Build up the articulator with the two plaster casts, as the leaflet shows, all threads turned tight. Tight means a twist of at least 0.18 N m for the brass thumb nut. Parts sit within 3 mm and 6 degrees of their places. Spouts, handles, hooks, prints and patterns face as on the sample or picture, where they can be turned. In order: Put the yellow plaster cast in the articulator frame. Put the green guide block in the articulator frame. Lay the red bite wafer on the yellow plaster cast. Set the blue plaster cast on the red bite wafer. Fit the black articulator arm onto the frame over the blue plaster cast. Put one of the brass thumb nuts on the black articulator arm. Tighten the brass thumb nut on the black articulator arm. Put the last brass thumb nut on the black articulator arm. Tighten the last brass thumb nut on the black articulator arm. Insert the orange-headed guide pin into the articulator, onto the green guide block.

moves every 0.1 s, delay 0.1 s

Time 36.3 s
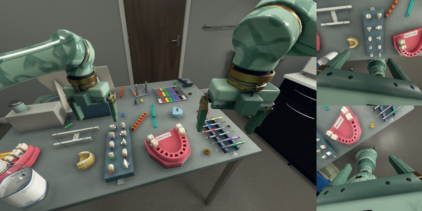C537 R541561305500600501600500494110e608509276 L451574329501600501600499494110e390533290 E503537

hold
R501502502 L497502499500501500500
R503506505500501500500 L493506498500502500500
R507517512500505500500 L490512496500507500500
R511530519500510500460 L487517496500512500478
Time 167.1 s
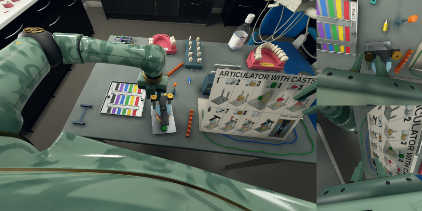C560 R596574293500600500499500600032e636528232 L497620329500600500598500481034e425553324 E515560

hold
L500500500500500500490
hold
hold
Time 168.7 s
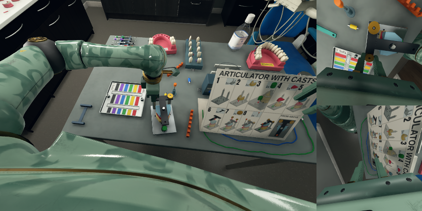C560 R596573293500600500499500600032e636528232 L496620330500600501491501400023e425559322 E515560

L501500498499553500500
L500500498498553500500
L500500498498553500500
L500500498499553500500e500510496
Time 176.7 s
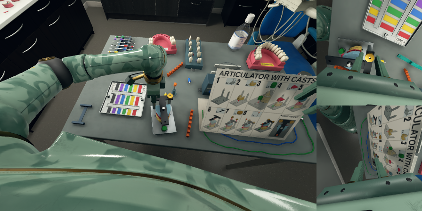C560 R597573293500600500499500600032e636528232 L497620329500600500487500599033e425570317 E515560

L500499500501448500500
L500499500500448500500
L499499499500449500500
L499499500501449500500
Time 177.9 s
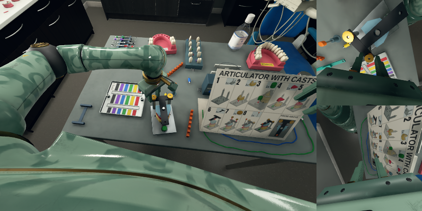C560 R597573293500600500499500600032e636528232 L497620329501600500433501426033e424561321 E515560

L500499499500449500500
L500499500500449500500
L500500500500449500500e501496501
L500499500500449500500
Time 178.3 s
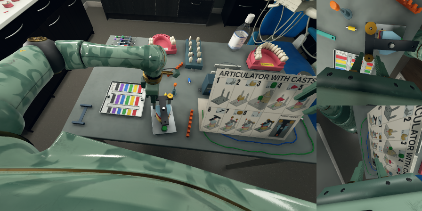C560 R597573293500600500499500600032e636528232 L497620329500600500503500400033e424558322 E515560

L500499499500449500500
L500499499500452500500
L500500500500470500500
hold
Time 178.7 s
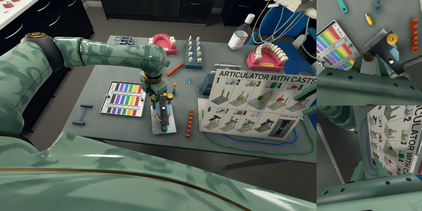C560 R597574293500600500499500600032e636528232 L497620329501600500570500429033e425555323 E515560

hold
hold
L499499499500500500491
hold
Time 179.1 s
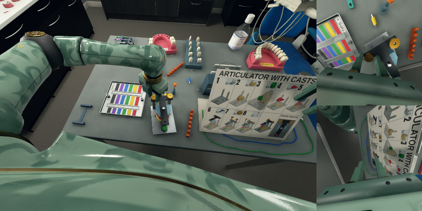C560 R597574293500600500499500600032e636528232 L497620330501600500576499435033e425555323 E515560

L500499499500500500497
hold
L500499499500512500494
L500499499500532500500
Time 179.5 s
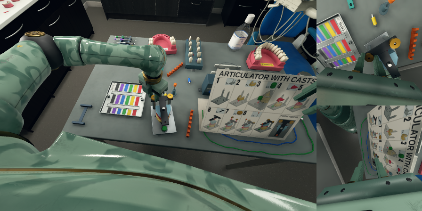C560 R597574293500600500500500600032e636528232 L497620329501600500575499434025e425555323 E515560

L500499499500546500500
L500499499500551500500
L500499499500550500500
L500499499500551500500e500510497
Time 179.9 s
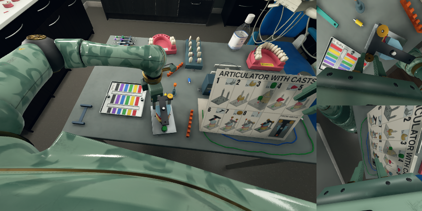C560 R597574293500600500499500600032e636528231 L497620329500600500518500402025e424557322 E515560

L500499499499551500500
L500499499499552500500
L500500499499551500500
L500500499500552500500
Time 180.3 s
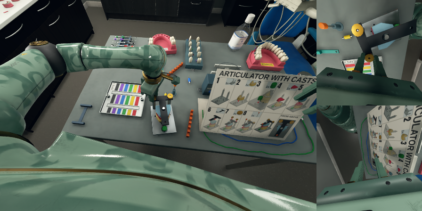C560 R597573293500600500499500600032e636528231 L496620330500600500446500416025e424560321 E515560

L500500499499552500500
L500500499499551500500
L500500499499551500500
L500500499500551500500
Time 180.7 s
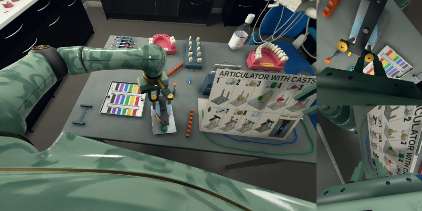C560 R597573293500600500500500600032e636528231 L497620330500600500403500477025e424563320 E515560

L500500499500551500500e501509496
L500500499499552500500
L500500499499551500500
L500500499500551500500
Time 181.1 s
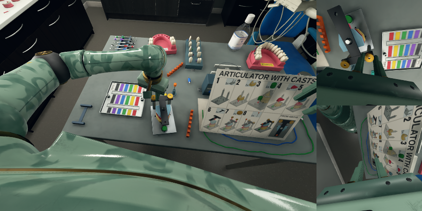C560 R597574293500600500499500600032e636528232 L497621330500600500414500550025e424566319 E515560

L500500499500551500500
L500500499499551500500
L500500499499551500500e501510496
L500500499499552500500
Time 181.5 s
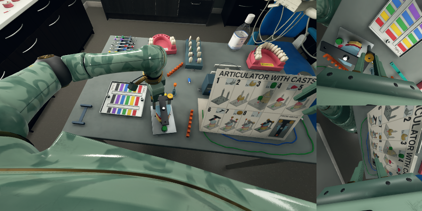C560 R597574293500600500500500600032e636528232 L497621330500600500472500596025e425568318 E515560

L500500499499540500500
L500500499500519500500
L500500499500494500510
L500500499500469500500
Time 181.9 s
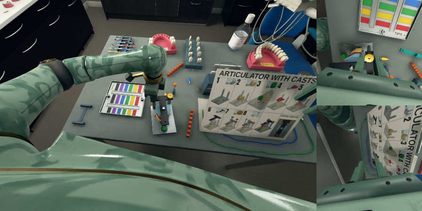C560 R597573293500600500499500600032e636528231 L497620330500600500515500599025e425571317 E515560

L500499500500453500500
L500499500500448500500
L499499500501449500500
L499500500501449500500e499496501
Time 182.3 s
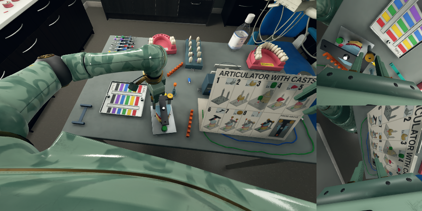C560 R597573293500600500499500600032e636528232 L497620329500600500451500587035e425568318 E515560

L500500500501449500500
L500499499500448500500
L500499500500449500500
L500500500501448500500
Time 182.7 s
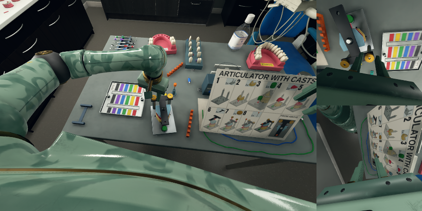C560 R597574293500600500500500600032e636528232 L497620329500600500404500529035e424566319 E515560

L500499500501449500500
L499499499500449500500
L500499499500448500500
L500500500500449500500
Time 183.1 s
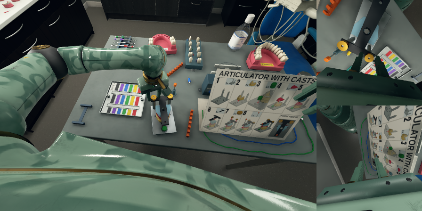C560 R597574293500600500499500600032e636528232 L497620329500600500411500455035e424563320 E515560

L500499500500449500500e500496502
L499499500501448500500
L500500499501449500500
L500499499500449500500
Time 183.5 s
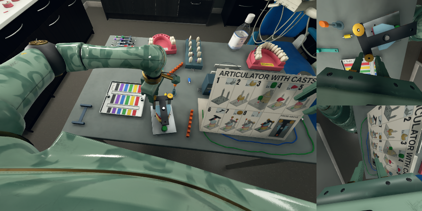C560 R597573293500600500499500600032e636528232 L497620329500600501466501406035e424560321 E515560

L500499500500449500500
L500500500500449500500
L500500500500449500500
L500499499500449500500
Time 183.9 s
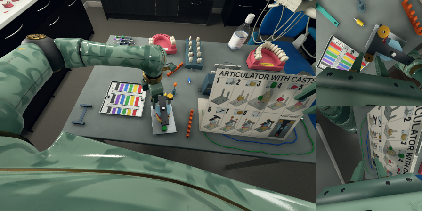C560 R597573293500600500500500600032e636528232 L497620329500600500540500408035e424557322 E515560

L500499500500460500500
L500500499500480500500
hold
hold
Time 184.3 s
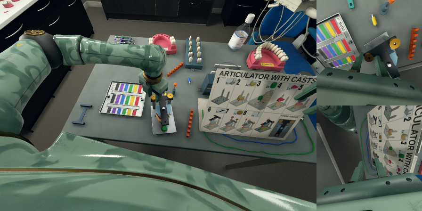C560 R597573293500600500499500600032e636528232 L497620329500600500577500436035e425554323 E515560

L499499500
L499499500500501500489
hold
hold
hold
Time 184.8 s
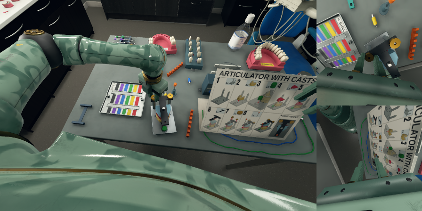C560 R597573293500600500499500600032e636528232 L496620329500600500577500436025e425554323 E515560

L500500500500500500490
L500500500500500500490
L500500500500500500490
hold
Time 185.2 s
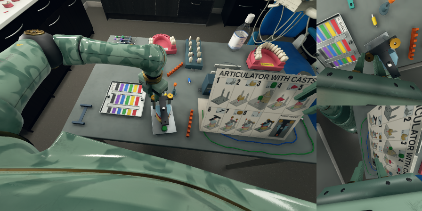C560 R597573293500600500499500600032e636528232 L497620329500600500577500436025e425554323 E515560

L500501499
L500504499
L500506499500512500500
L500506499500534500500e500510497
L500506499499550500500e499513496
L500506499499556500500e500513496
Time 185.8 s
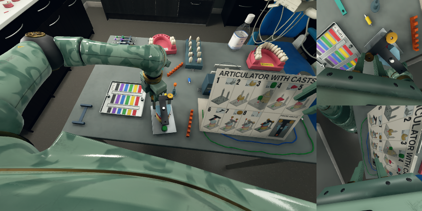C560 R597573293500600501499499600032e636528232 L497620330500600500552500415025e425556323 E515560

L500506499499557500500
L500506499499557500500
L500506499499556500500
L500506499499557500500
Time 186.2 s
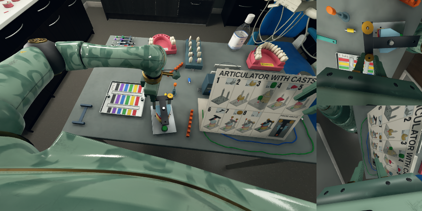C560 R597573293500600501499499600032e636528232 L497620330501600501473501404025e424559322 E515560

L500506499499553501500
L500506499499546501500
L500506499499542501500
L500506499499541500500
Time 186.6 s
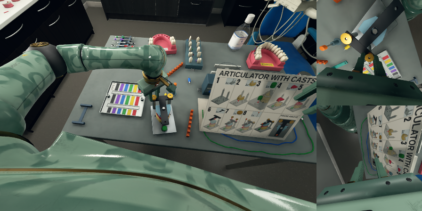C560 R597573293500600501500499600032e636528232 L497620330500600501415501447025e424561321 E515560

L500506498499541500500
L500506498499540501500e501511496
L500506498499540501500
L500505498499540501500
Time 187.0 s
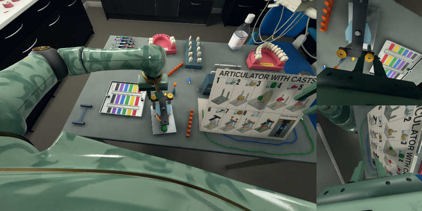C560 R597573293500600500500500600032e636528232 L497620330500600501400500503025e424563320 E515560

L500500500500497500500
hold
hold
hold
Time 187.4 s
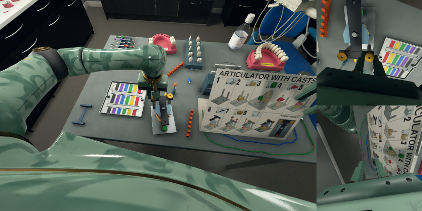C560 R597573293500600500500500600032e636528231 L497620330500600501400500508024e424564320 E515560

hold
L500503499
L500505499500501500500
L500505499500507500500
L500506499500512500500
L500506499500510500500
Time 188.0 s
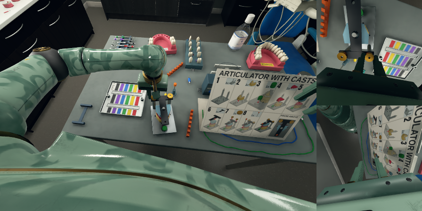C560 R597573293500600501499499600032e636528232 L497620330501600501401501511024e424564320 E515560

hold
hold
L500503499
L500500499
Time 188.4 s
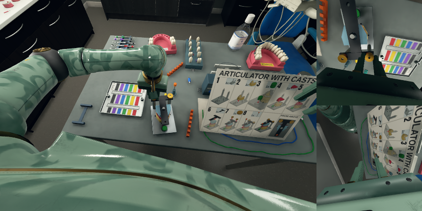C560 R597573293500600501499499600032e636528232 L497620330501600501402501518024e424564320 E515560

hold
L500500499499502500510
L500500499499502500509
L500500499500502500500
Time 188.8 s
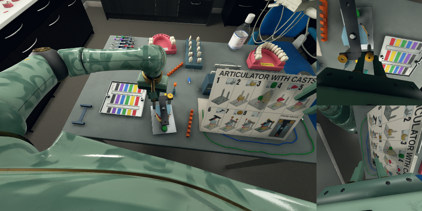C560 R597573293500600500500500600032e636528232 L497620330501600501402501518026e424564320 E515560

hold
hold
hold
L501490501
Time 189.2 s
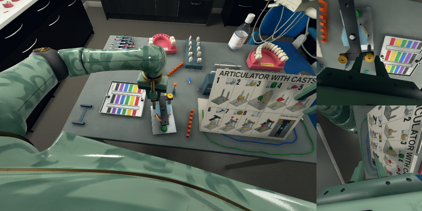C560 R597573293500600500499500600032e636528232 L497620330501600501402500520033e424564320 E515560

L504481504500501500500
L515478515500504500500
L527481525499507501500
L536490533499508501500
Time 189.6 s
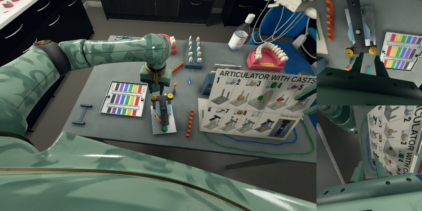C560 R597573293500600501499499600032e636528232 L501613334501600501403500524033e427560322 E515560

L540500536500509500500
L538509535500509500500
L535513533501509500500
L524515523501507500500
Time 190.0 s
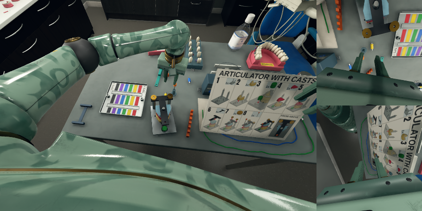C560 R596573293500600500499500600032e636528232 L517614349499600499407500536033e447559324 E515560

L514516513501505499500
L505510506
L501504502
L500500500501500500500
